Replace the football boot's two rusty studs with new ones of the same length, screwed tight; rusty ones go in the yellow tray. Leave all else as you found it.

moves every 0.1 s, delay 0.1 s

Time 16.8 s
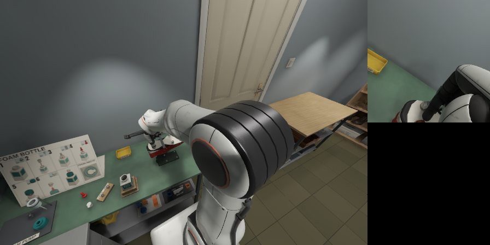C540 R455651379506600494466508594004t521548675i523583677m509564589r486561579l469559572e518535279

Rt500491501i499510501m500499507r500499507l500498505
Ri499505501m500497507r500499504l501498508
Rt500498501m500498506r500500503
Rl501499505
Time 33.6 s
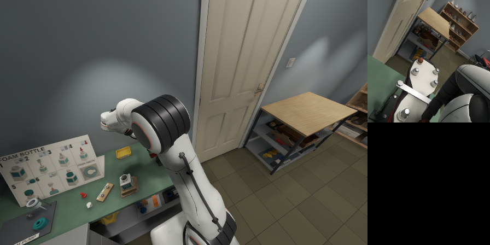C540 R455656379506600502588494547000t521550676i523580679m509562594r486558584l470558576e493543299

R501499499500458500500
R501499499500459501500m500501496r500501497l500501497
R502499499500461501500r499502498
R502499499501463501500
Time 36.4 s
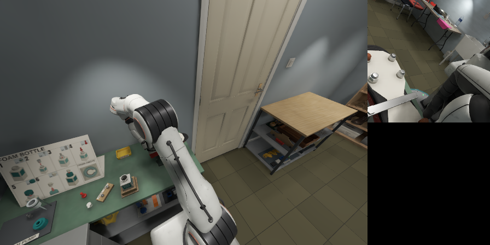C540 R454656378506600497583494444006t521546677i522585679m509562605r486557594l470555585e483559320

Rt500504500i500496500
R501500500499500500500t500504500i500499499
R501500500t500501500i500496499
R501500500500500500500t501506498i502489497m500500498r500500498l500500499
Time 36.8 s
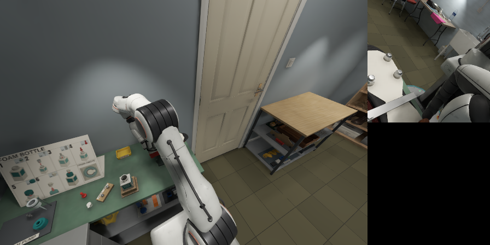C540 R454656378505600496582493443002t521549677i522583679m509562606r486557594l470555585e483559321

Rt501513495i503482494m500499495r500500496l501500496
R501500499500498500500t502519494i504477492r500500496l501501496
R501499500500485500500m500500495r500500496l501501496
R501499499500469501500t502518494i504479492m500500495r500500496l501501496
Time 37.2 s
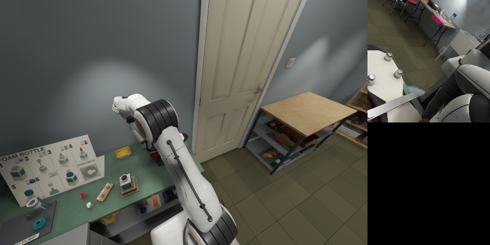C540 R454656378506600496587493451000t521550676i523581679m509561600r486557590l470556580e483558319

R501499499501458501500r500500496
R501499499501453500500m500500496r500501496l500501497
R501499500501452500500m500500496r500501496l500501497
R501499500500453500500
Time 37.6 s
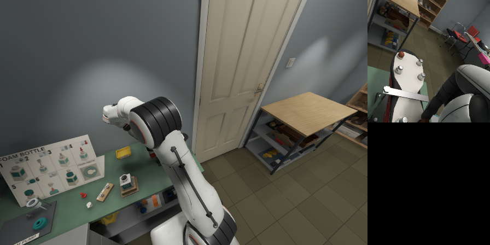C540 R454656379506600500599494514000t521550676i524580678m509562594r486558584l470557576e487548306

R501499500501454500500m500500496r500501496l500501497
R501499500501456500500
R501499499501458500500t504519494m500501497r499501497l500501498
R501499499501459500500
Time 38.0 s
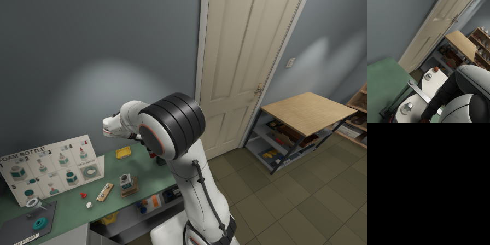C540 R455656379505600504569494572000t520550676i524580678m509562590r486559581l469559573e500539293

R501499499500462501500i502480493m500502498r499502499l500501499
R501500500500464501500
R501500500500468501500
R501499500499474500500t503515495i503484494
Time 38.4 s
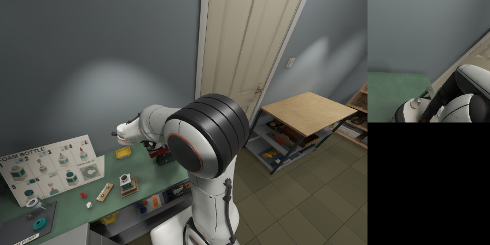C540 R454656379502600505522494597001t521550676i523580679m509564588r485560580l469560572e512535283

R501499500499484500500t501506498i501494498
R501498499t500499500i500501500r500499500
R501494499501500502500
R501489499t500498500i500501500
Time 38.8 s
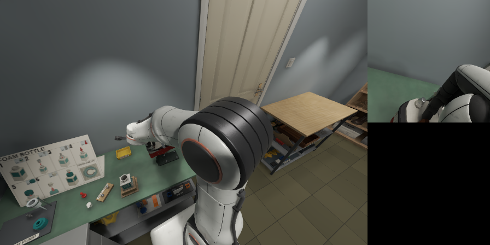C540 R454655379501600505508495600004t521548676i522583679m509564589r486559580l469560572e516535280

R502486499501500501500t500497500i500501499
R501486500501501500500t500495500i499506499m500499502r500500501l500499501
R501490500500511500500t500490500i498512500m500501505r500500505l501498505
R500496500500522500500t501490500i499512500m500499506r500499505l501498504
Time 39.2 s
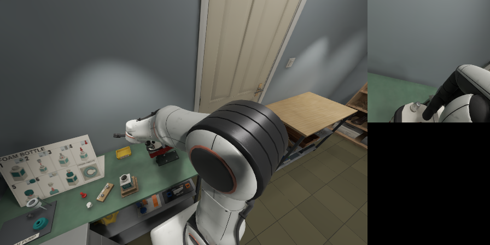C540 R455649379501600506514494599012t521543676i522588678m510564591r486559582l469558574e517535279

R500500500500531500500t500494500m499498511r500498509l501498507
R499500500500536500500m499499507l500499505
R499500500500539499500m499502505r500499506l500500504
R500500500499541499500m500500503l501500502
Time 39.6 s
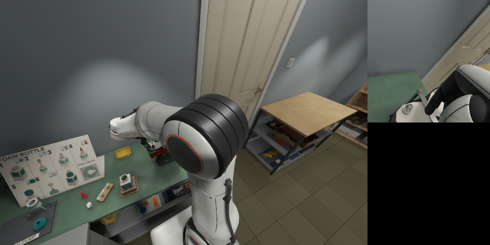C540 R454649379503600506561494579022t521536676i522597678m509563600r486557591l469557581e506537288

R500501500499543499500m500500503r500500503l501500502
R500501500499545499500t500501500i499498500m500499504l501499503
R500504500499545499500t500504500i499496500
R500508500499545500500i500495500
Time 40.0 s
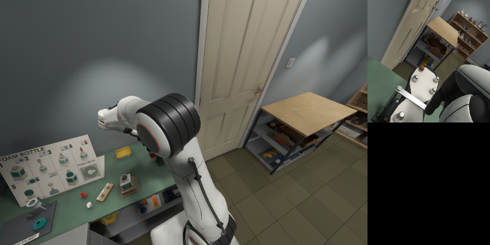C540 R454649378506600502596494526020t521538676i521595678m509562605r486557594l470556584e491545301

R501512501499546500500i500495500
R501513501499546500500t500503501i500495500
R501511501499542500500i500495500
R502509500499537500500t500504500i500494500
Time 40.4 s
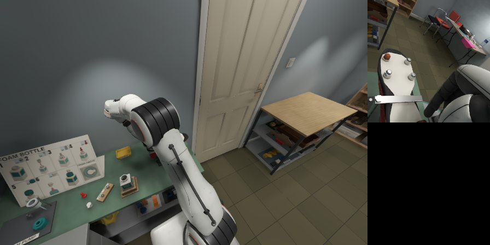C540 R454654378506600498592494462013t521542677i522589678m509562605r486557594l470556584e483556316

R502505499499524500500t500506500i501494500
Rt500506500i501494500
Rt500505500i501494500
Rt500505500i500499500
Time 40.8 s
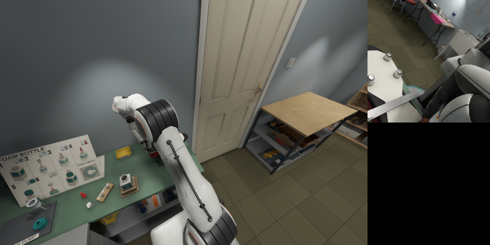C540 R454656378505600496582493443003t521548677i523583679m509562605r486557594l470556584e483559321

R501500500500498501500t500501499i500498499
R501500500500485500500t500507497i501491497m500500499r500500499l500500499
R502499499500470500500t501514495i502483494m500499495r500500496l501500496
R502499499501459500500t502520494i504478492l501501496
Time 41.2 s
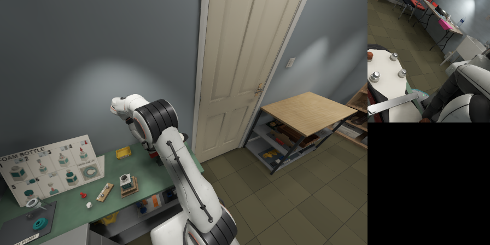C540 R454656378506600497593494463001t521550676i523582678m509562604r486557592l470556583e483556317

R502499499501453500500m500500495r500500496l501501496
R501498499500452500500m500500495r500500496l501501496
R501498499500453500500r500500496
R501499500501454500500i503480493m500500496r500501496l500501497
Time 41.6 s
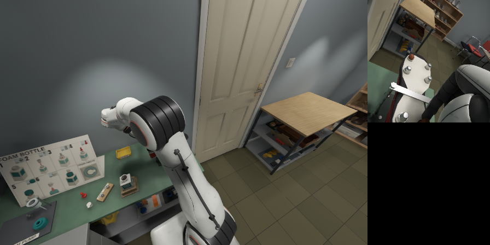C540 R454656378506600501595494531000t521550676i523581678m509562597r486557587l470557578e490545302

R502499500501456500500t503519494m500500496r500501496l500501497
R502499499501458501500
R502499499501460501500m500500496r500501496l500501497
R502499500500462501500
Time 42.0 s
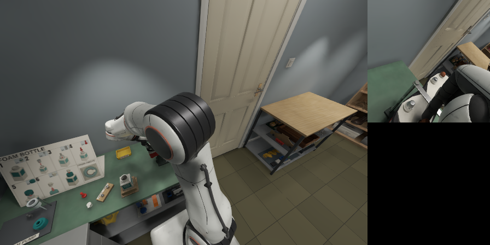C540 R455656379504600505557494582000t521550676i523581678m509562593r486558582l470558574e504538290

R501499500500464500500m500501497r499502498l500501498
R501499500500468500500
R501499500499474501500t503516495i502484494
R501499500499484501500t501506498i501494498r501500500
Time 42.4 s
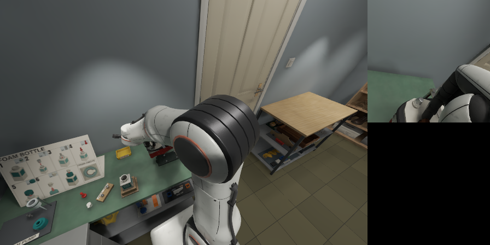C540 R454656379502600504513495599001t521550676i523581678m509563590r486559580l469559572e514535282

R501498500t500499500i501500500m500499501r501499500
R501494499501500501500t499499500i500501500
R501489499502501501500t500498500i500501500l500500501
R501485499t500498500i500501500
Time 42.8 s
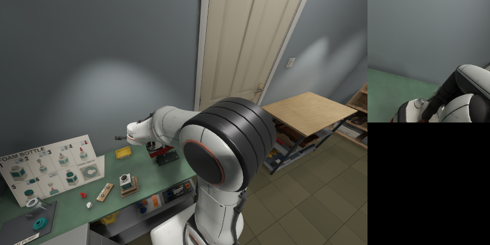C540 R455653379501600506508494600003t521548676i523582679m509562591r487558580l469559572e516535280

R501485500500501501500t500495500i499506500m500500502r500500502l500499502
R501490500500511501500t500490500i498511499m500498505r499500505l501497504
R501496500500522500500t500491500i498512499m500499510r499499504l500499503
R499500500500531499500i499508500r499499508l501498508
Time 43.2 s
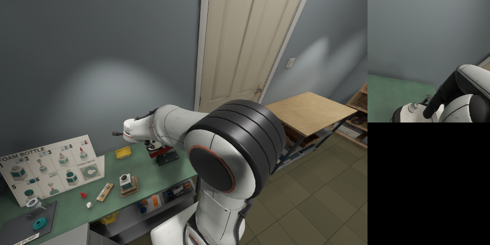C540 R455649379501600506524494597017t521539676i522592678m509561597r486558585l469557576e515535280

R499500500500536499500t501498500m500501506
R500501500500539499500m500500503r500500506l501499505
R500501500499541499500m500500503r500500503l500500503
R500501500499543499500m499501503r500500503
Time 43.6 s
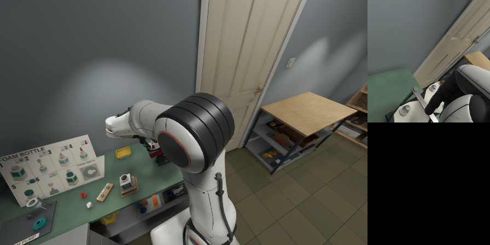C540 R455649379504600505572494569021t521537676i521597678m509561603r486557592l470556583e502538291

R500501500499545499500t500502500i500497500
R500504500499545500500t500505500i500494500
R500508501500546500500l501500500
R501511501499546499500t500504500i500494500
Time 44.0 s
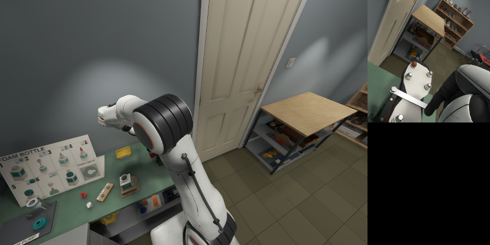C540 R454650378505600502599494509015t522541676i522592678m509562605r486557594l469556585e488547305

R501513500499546500500t500504500i500494500
R501511500499542500500i501494500
R501508500499536500500t500503500i501493500
R501505500499523500500t499504500i500494500
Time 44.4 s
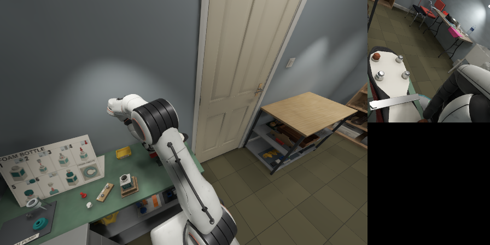C540 R454655378506600497586494450007t522545676i523585679m508562605r486557594l470556585e483558319

R502502500i500494500
R502500500500501501500t500504500i500499499
Rt500504500
R501500500t500502499i501494498
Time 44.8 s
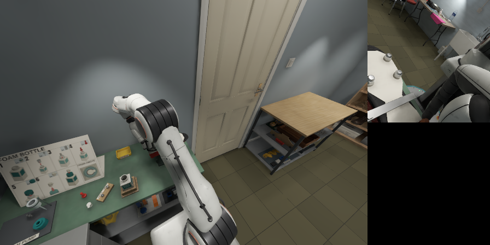C540 R454656378505600497582494444003t521549677i522583678m508562606r486557594l470556585e483559321

R501500500500499500500t501508497i502485496m500500497r500501497l500500498
R501499499500486500500t502515495i503478494m501499495r500500496l501500496
R501499499500469500500t502518494i504477492r500500496
R501499499500458500500t502518494m500500495r500500496l501501496
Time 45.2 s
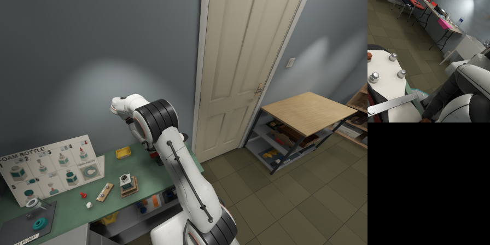C540 R454656378506600497593494463000t521549676i523580679m509562601r486557590l470556581e483556316

R501499499500453500500m500500495r500500496l501501496
R501499499501452500500m500500496r500501496
R501499499501452500500m500500496r500501496l500501497
R501499499500454500500t503519494m500500496r500501496l500501497
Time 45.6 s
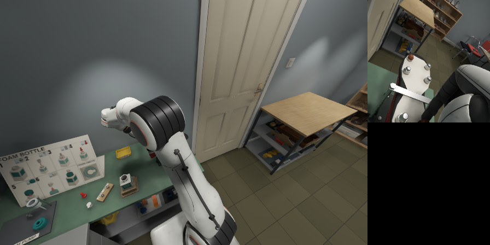C540 R455656379506600501595494531000t521549676i523580679m509562596r486558585l470557577e490545302

R501499499500456501500
R501499499501458501500m500500496r499501497l500501497
R501499499501459501500
R501500499500461500500m500501497r500502498
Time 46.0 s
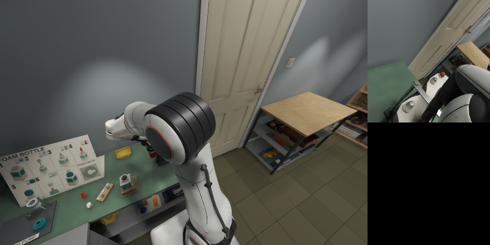C540 R455656379504600504558494581001t521549676i523580679m509562591r486558581l469559573e503538290

R501500499500463501500
R501500499500467501500m500502498r500502499l500501499
R501500499499473500500t502516495i503483494m500501499
R500499499499484500500t501506498i501494498m500499500r499500500l501500500
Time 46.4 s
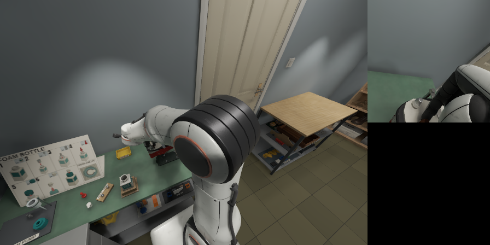C540 R454656379502600505513495599002t521549676i523580679m509564589r486560580l469560572e514535282

R501498499500494501500t500499500i499500500m500499501r500499500l500499501
R501494498t500499500i500501500
R501489498502500501500t500498500i500501500
R501486499t500497500i500501499l501500500
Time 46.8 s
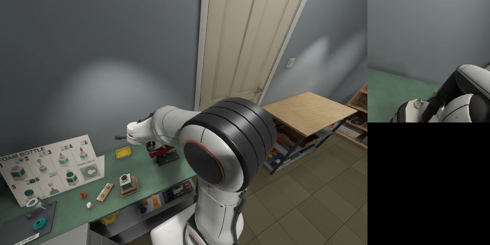C540 R455653379501600506508494600004t521548676i523582679m509563590r486559580l468559573e517535279

R501486500500501501500t500495500i499506499m500499502r500499502l501500501
R500490500500511501500t500490500i498513499m500497505r500498506l501498505
R500496500500522500500t500490500i499513500m500496507r500499505l500498504
R499500500500531499500t500494500m499500509r500499509l501496505
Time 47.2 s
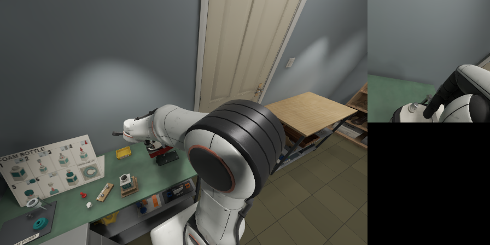C540 R454649379501600506524494597018t521538676i522593678m509560595r486558585l469557577e515535280

R500500500500536499500t500499500m499501507l501497504
R500500500500539499500m500501504r500500506l501498504
R500500500499541499500m500500503
R499501500499543499500m500500503l501501502
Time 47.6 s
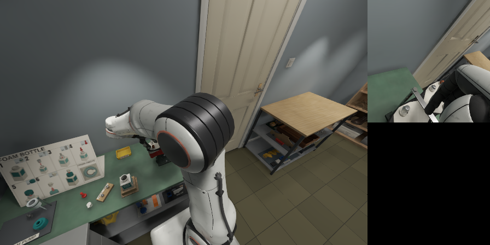C540 R455649379504600505572494569021t521537676i522597678m509561602r486557593l470554582e502538291

R500501500500544499500t500501501i499498500m500501504l500502503
R500504500500545500500t500504501i499495500
R500508500499545500500m500501501
R501511501499546500500t500506500i500494500
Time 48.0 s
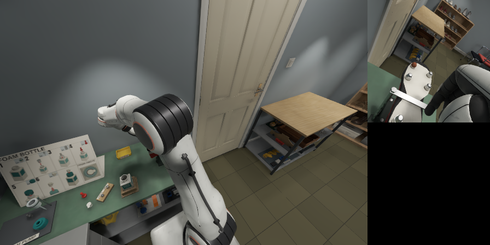C540 R454650378506600502599494509017t521540677i521593678m509561605r486558593l469556585e488547305

R501513501499546500500t500506500i501494500
R501512501499543500500t500506500i501494500
R501509500499537500500t500506500i501494500
R502504500499522500500t500506500i500494500
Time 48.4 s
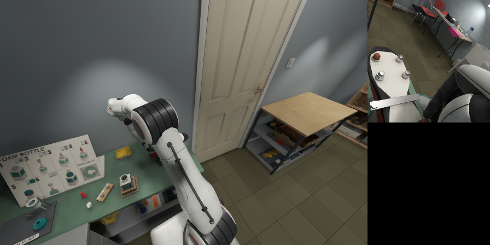C540 R454655378506600497586494449006t521547677i522586679m509561605r486558593l469556585e483558319

R502501500499508501500t500506500i500494500
Rt500503500i500498500
Rt500507497i501492497m500500499l501500499
R501500499500498500500t501515495i502485495m500500496r499500496l501500496
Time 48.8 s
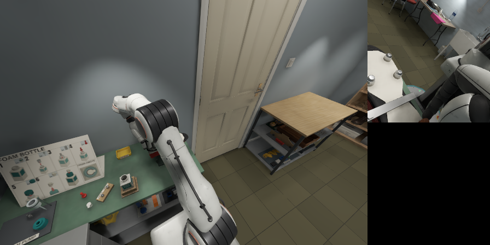C540 R454655378505600496582494443001t521550677i522583679m509562605r486558593l470556584e483559321

R502500499500485500500t502521492i504479492m500499495
R502500499500469500500m500500495r500500496l501501496
R502499498501458500500t502521493m500500495r500500496l501501496
R502499499501453500500m500500496r500501496
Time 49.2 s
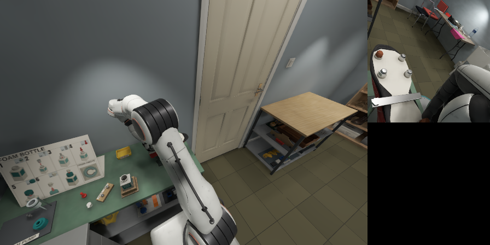C540 R454656378506600498598494480000t521551676i523581678m509562599r486557588l470557579e484553313

R502499499500451500500m500500496r500501496l500501497
R502499500500453500500t503521493m500500496r500501496l500501497
R502499500501455500500m500500496r500501496l500501497
R502499500501456500500m500500496r500501496l500501497
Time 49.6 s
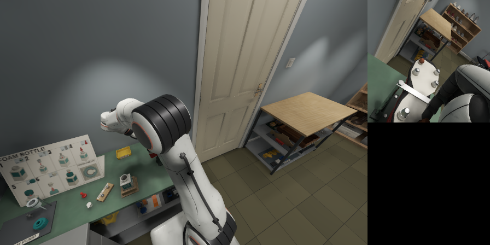C540 R454656379505600502587494549000t521551676i523581678m509562594r486558583l470558575e493543298

R502499500501458500500
R502499500501460501500m500501497r499502498l500501498
R502499500501462501500
R502500500500463501500m500502498r499502499
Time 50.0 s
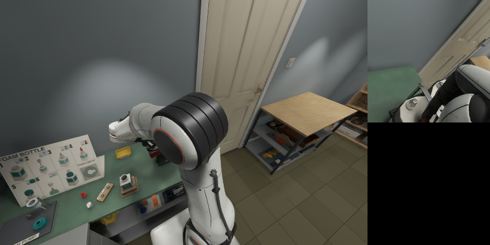C540 R454656379503600505543494590000t521551676i523581678m509563590r486560580l469559572e508536287

R501500501499468500500
R501499501497472500500
R501500501497474500500
R501500501497475501500
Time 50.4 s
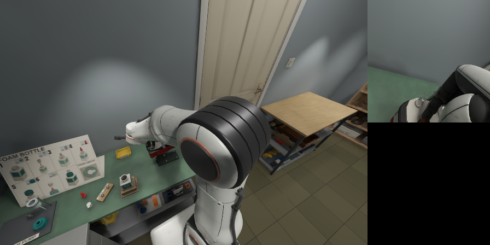C540 R454656379503600503498497600001t521551676i523581678m509564589r485561579l469559572e516535280

R501500501498478501500
R501500501499482501500
R501500500499485501500
R501500500499487501500
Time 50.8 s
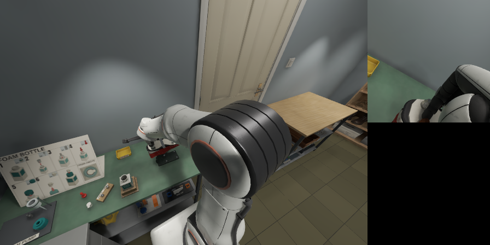C540 R454655379502600501469499595001t521551676i523582678m509564589r485561579l469559572e519534278

R501500500499490501500
R501500500499491501500t504521493
R501500500499492501500
R501500500499492501500
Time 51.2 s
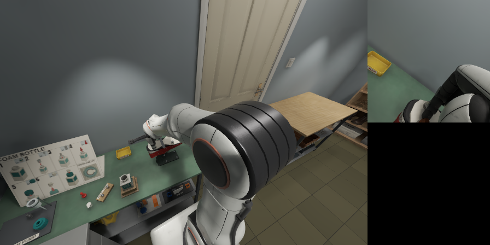C540 R454655379501600501456500590001t522551677i523581678m509564589r485561579l469559572e519534278

R500500500499493501500
R500500500499493501500
R501500500499492500500
R500500500500492500500
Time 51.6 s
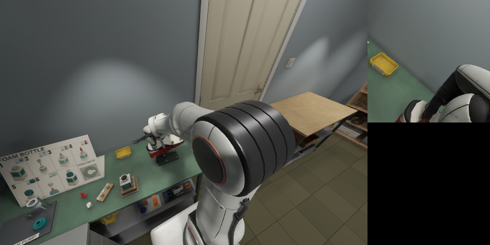C540 R455655380500600500446500584001t522551677i523581678m509564589r485561579l469559572e519535279

R500500499500492501500
R501500499500492501500
R500500500499491501500
R500500500499490501500
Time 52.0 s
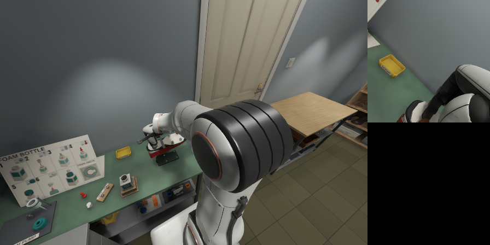C540 R454655380500600500436500577001t522551677i523581678m509564589r485561579l469559572e519535280

R501500500499489501500
R501500499500488501500
R500500499500485501500
R500500499500483501500
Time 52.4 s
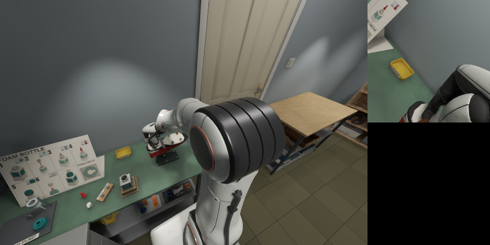C540 R454655380499600500423499563001t522551677i523581678m509564589r485561579l469559572e518535283

R501500500500481502500
R501500500501479503500
R501500499502478503500
R501500499502476503500
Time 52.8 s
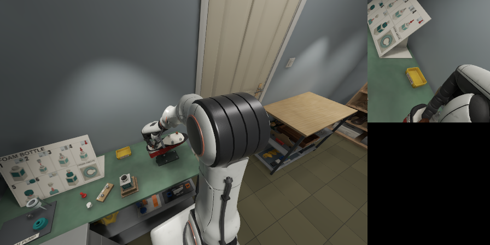C540 R454655380496600501407496537001t522551677i523581678m509564589r485561579l469559572e517536290

R500500499501470502500
R500500500500464501500
R500500500499461500500
R500500500499460500500
